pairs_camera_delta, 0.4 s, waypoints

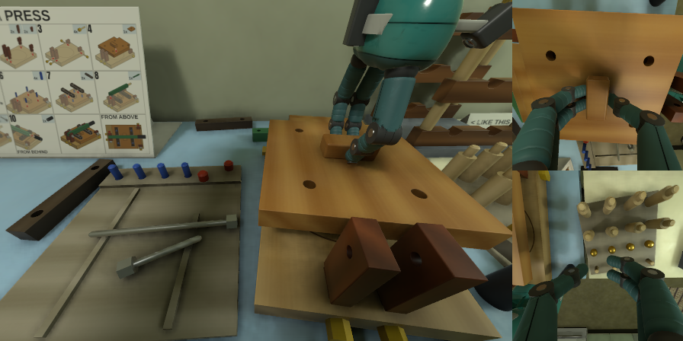R 371 -26 158, 0 74 67, 100 -4 4, 26, tips 0 -22 145, 12 21 147, -12 21 146. L 120 -34 220, -1 76 66, -11 65 -75, 22, tips 0 19 145, 12 -20 146, -12 -20 146. Base. Head 0 40. Camera 243, 0 -77 -64

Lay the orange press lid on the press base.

R: position x=+0 y=+0 z=+0 grip=+1 thumb thumb_x=+0 thumb_y=+0 thumb_z=+0 index index_x=+0 index_y=-1 index_z=+0 middle middle_x=+0 middle_y=+0 middle_z=+0 | L: position x=+3 y=+14 z=+10 rotation rx=+1.8 ry=-0.8 rz=+1.2 grip=-15 thumb thumb_x=+0 thumb_y=-43 thumb_z=-29 index index_x=+0 index_y=+37 index_z=-20 middle middle_x=+0 middle_y=+37 middle_z=-21 | head pan=+0.1 tilt=+0.0
